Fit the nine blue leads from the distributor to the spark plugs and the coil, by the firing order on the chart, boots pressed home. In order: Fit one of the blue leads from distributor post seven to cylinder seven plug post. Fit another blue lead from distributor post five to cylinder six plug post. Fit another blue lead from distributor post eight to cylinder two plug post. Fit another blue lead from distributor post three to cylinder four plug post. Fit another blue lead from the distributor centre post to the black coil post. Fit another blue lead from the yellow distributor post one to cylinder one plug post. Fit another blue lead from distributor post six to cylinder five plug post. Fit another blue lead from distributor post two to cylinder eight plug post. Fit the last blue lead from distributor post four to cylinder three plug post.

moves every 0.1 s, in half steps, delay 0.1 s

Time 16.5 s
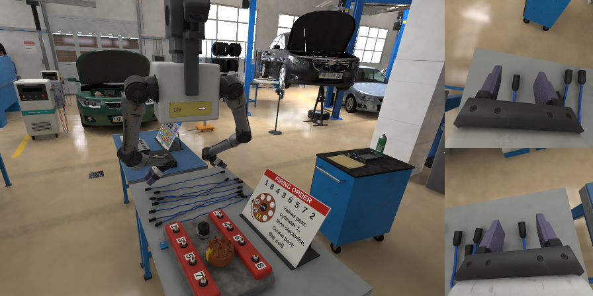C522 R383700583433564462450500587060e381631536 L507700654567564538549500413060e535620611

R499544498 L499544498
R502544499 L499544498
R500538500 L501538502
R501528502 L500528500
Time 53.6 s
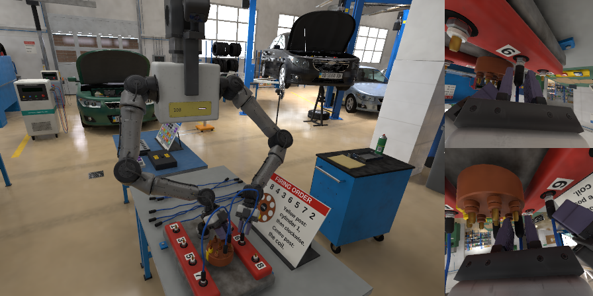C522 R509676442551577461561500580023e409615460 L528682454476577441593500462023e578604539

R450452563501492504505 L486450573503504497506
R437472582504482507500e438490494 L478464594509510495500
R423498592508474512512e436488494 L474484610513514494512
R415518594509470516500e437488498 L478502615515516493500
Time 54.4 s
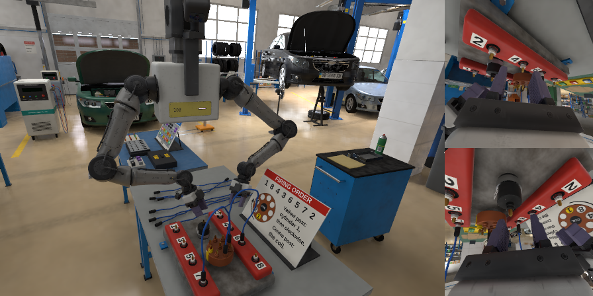C522 R477674479546588486528501596049e382612459 L521675499474588459584500446049e589596563

R412532595506466519507e465496508 L484514620517518489507
R411532593504464520500e470498511 L483514618516518489500e504492534
R411532587503466524504e480500510 L487516619519520486504e503492530
R414530574500470529500 L497516616521520481500e501496523
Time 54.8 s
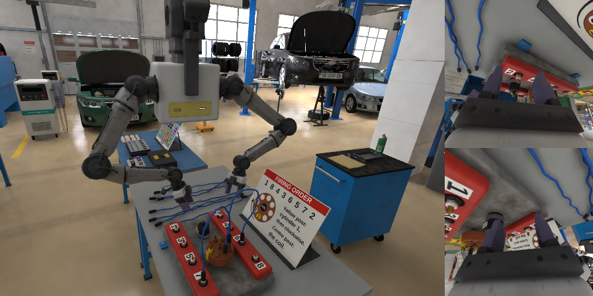C522 R461680497537593498506500600060e376611461 L518677522477593472577500437059e590594569

R422524553500476535500 L508514604525520478500e498498515
R432520531497482539500 L518514589527520473500
R443516511496486541500 L527514575529520471500
R445514504496490541500 L528514571528520469500
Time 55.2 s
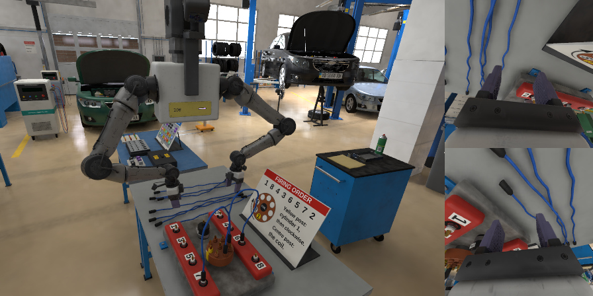C522 R444685507509600501488500599060e377612462 L521681545494600494566500424060e590594573

R445514506494490542500 L529514569526520467500
R445514506494490542500 L527514569526520467500
R447514505494490542500 L527514569525520465500
R447512505492490542500 L525514570523520464500
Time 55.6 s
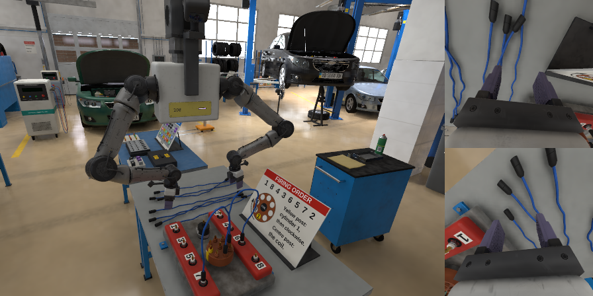C522 R433688508483598497482500598060e381614462 L526683558515598510555500417060e588597572

R446514508490490543500e533516511 L525514570521518465500
R448514509489490541500 L525514570520518463500
R450514507489490539500 L526514567518520463500e470536497
R448514509489490539500 L522516566516520464500
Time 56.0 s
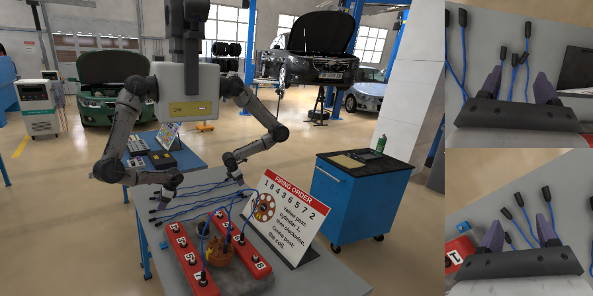C522 R421691510452587486474500596060e388618466 L532687574546587520541500409060e581605573

R451516519490490536500 L519520557514516464500
R455516530489488533500 L514526546513512467500
R458518542490486528500 L507530531510508472500
R464518548492484521500 L503532516508504479500
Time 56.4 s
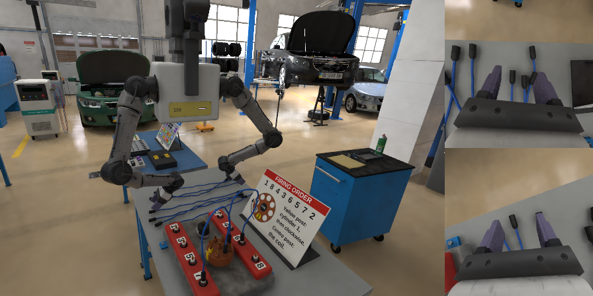C522 R411695516434571475465500594060e392624474 L536692584567571522532500405060e573613573

R472516546494486514500 L502530506506502484500
R479510535495490510500 L500524500503502489500
R488506522498494507500 L498516501502500493500
R495504510
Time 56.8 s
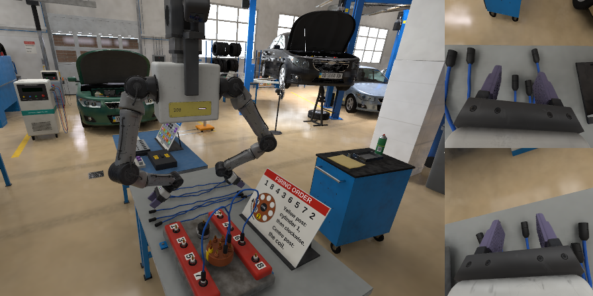C522 R406697524431564467458500591060e395628482 L536697585573564523531500405060e567618572

hold
hold
hold
R500512500500500500467 L500512500500500500466
R499526502 L499526498
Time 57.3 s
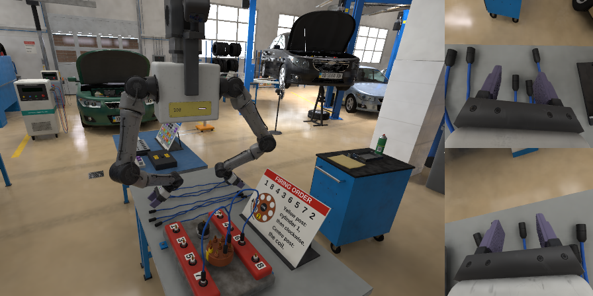C522 R406697524431564467457500591060e395628482 L536697585573564524531500405060e566618572

R497538503e517506514 L499538498501498502500
R499544502 L500544500
R500542500 L500542500
R501536502 L498536501
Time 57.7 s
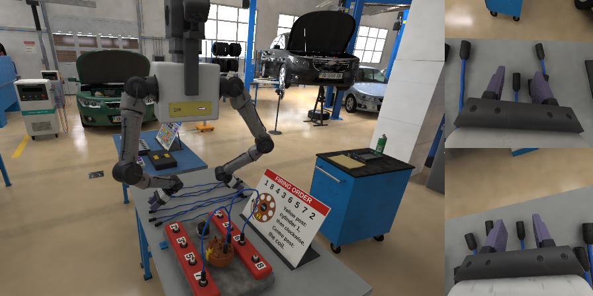C522 R406706524431564467457500590039e398630486 L536706585573564524532500405040e562621572

R499526502 L498528501
R500518500 L502520499
R502510499
hold
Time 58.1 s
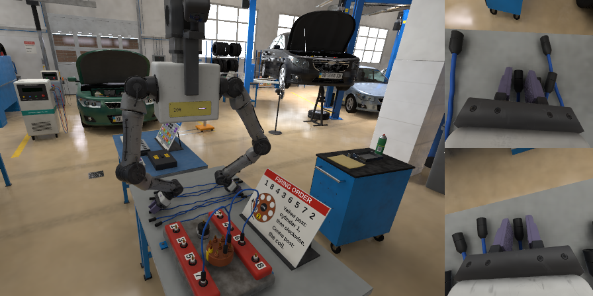C522 R406711525430564467457500590027e399631488 L536711585573564525532500405026e559623571

R500504500499500498473 L499504498500500500474
hold
hold
hold
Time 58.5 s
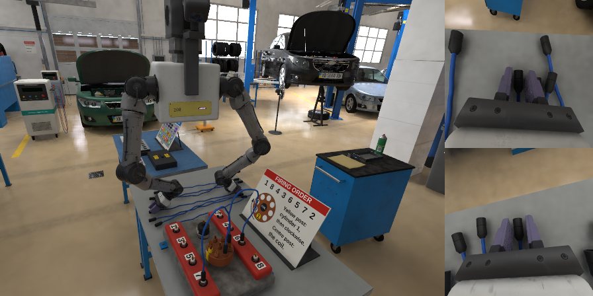C522 R405711525431564467457500590018e399631489 L536711585573564525532500405026e559623571

hold
hold
hold
hold
R503496495504500493500 L500496500497500509500e515492495
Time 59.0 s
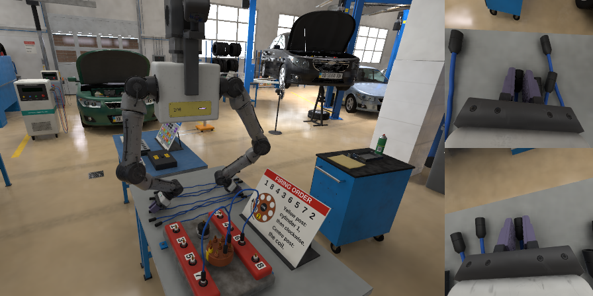C522 R405711525430564467457500590017e399631488 L536711585573564525532500405017e559623571

R505486496508500485500 L498486499494500516500
R504474499510500478500 L497474497492500523500
R503468503512500471500 L496468499490500528500
R505462503515500466500 L495462497488500535500
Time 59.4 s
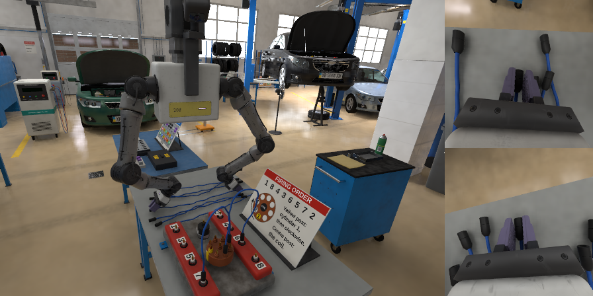C522 R406707525439574471457500590017e395629484 L535707585564574522532500405017e565619571

R510456499518500463500 L494456493487500539500
R514456492518500463500e438464454 L496456478485498542500
R520458482518502461500e430460460 L498458465485496542500
R526462467518502461500e421456467 L500460444485492540500
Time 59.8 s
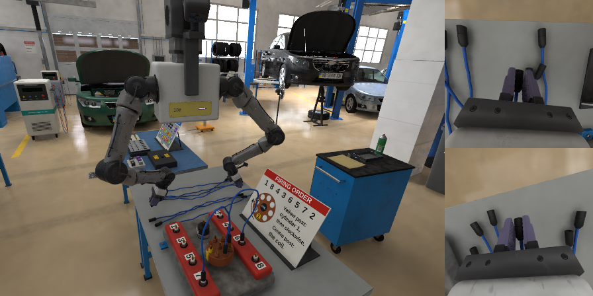C522 R409698524461590482457500591017e385622474 L534698582540591514533500406017e578608575

R534464454518504463500e427450465 L502460429485490540500
R537464449516504464500e442446459 L501462418483490541500
R539460449516504462500 L503458418483490541500
R539446449516504462500 L501444418482490539500
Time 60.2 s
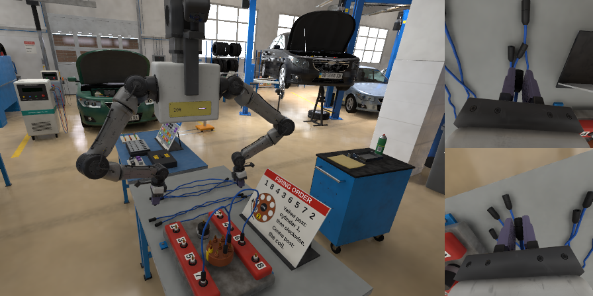C522 R417689513491599496460500592017e367609464 L534688565508600503540500408017e592590576

R537428449516504464500 L500426423482490537500
R534406454514502469500 L501406433484490532500
R532392461512502471500e452424466 L502394443487492527500
R534388461510504472500e457424469 L498392451488494522500
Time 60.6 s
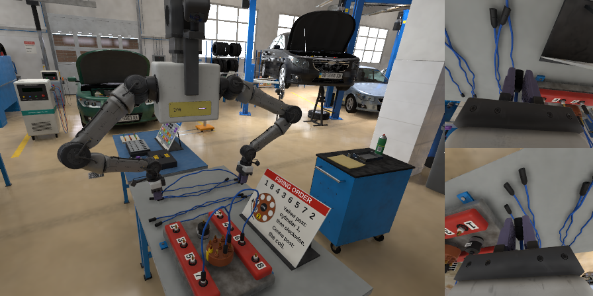C522 R423673505512599505462500592017e359598458 L534672551486599493546500411017e598577579

R539396455511504474500 L494400452488494522500
R553422440510502476500 L486432448489492520500
R571454422509502481500 L480468447491490517500
R582482411507504483500 L472498448492490515500e500522466
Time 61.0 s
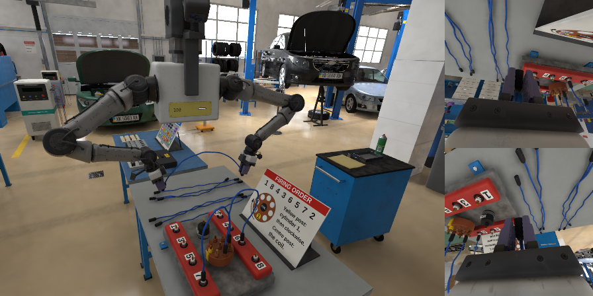C522 R433653494530595511464500593017e352583452 L532654541472595484550500414017e601564585

R587498407506504486500 L469516451491490513500
R585506408504504486500 L469524453491490511500
R585508408504504486500e559486461 L469524453493490511500
R586508410504504486500e561484461 L469522453493490511500
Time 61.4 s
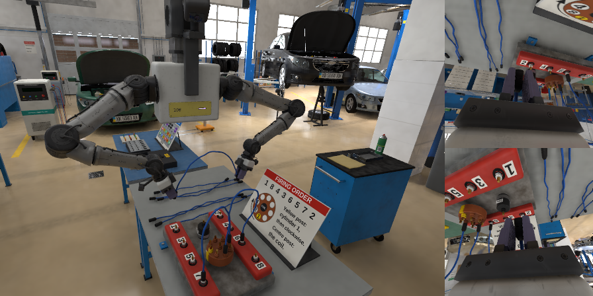C522 R453653472541590515467500594017e364577441 L524658529464590475557500418017e600572576

R585506408504504486500e564484464 L469522453491490511500
R586506410504504486500 L469522453491490511500
R586506410502504487500 L469524453491490511500
R586506410502506487500 L469522453491490511500
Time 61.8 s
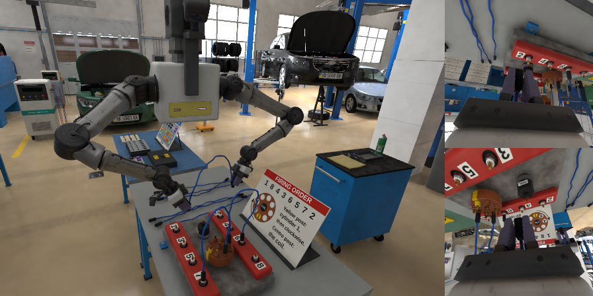C522 R472655452550585516469500595017e379575434 L518663519459585467563500422017e597582570

R583506408505506488500 L467522453490488509500
R584508410505504488500 L469522451490490509500
R581512413502504487500 L469524451490490509500
R570526427501504489500 L471530446492492509500
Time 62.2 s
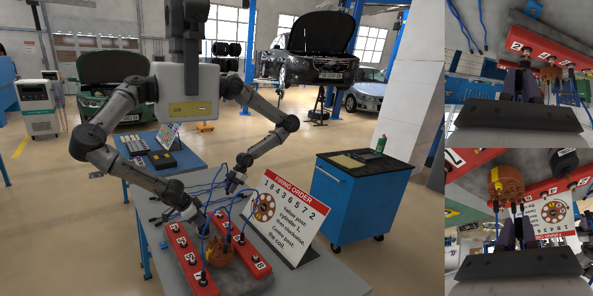C522 R490656433559579517472500596017e394575431 L511668508456579458569500428017e592592566

R554544444502502493500 L471536446495494506500
R537556464501502496500 L476538447497496503500
R520560484 L480536456
R509552495500500500500 L485532471
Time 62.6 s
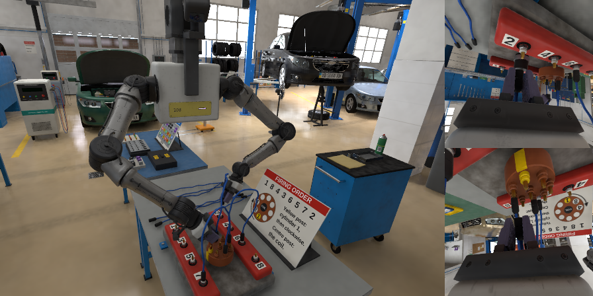C522 R498665424562577517474500596017e402585434 L506675498455577454571500430017e587599561

R504538499 L490524480e487514477
R502522499500500500500 L497514490e493506485
L499504496e498500494
hold
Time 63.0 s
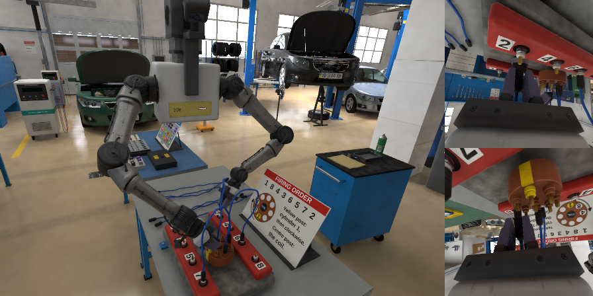C522 R499671423562577517474500596017e406592438 L504679495455577454571500430017e583603556

R499500502
hold
hold
hold
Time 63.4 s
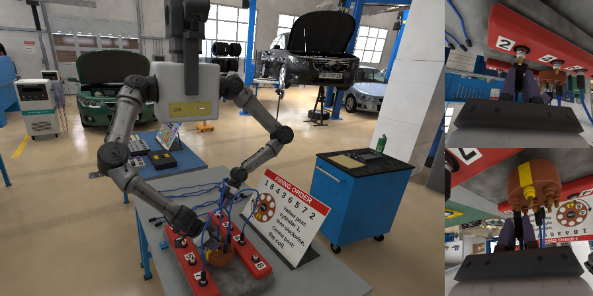C522 R499671424562577517474500596017e406592438 L504679495455577454571500430017e583603556

R500504500 L502504499
R498508501 L502508501
R498510501 L501510502
R498510501 L500510500
R500510500 L500510500
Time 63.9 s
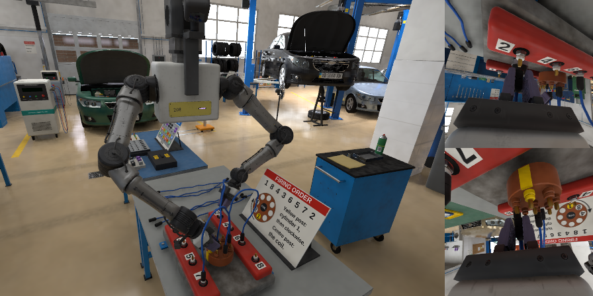C522 R499673424562577517473500596017e406593439 L504681495455577454571500430017e583603556

R500510500 L500510500
R500510500 L500510500
R499510498 L500510500
R500510500 L500510500
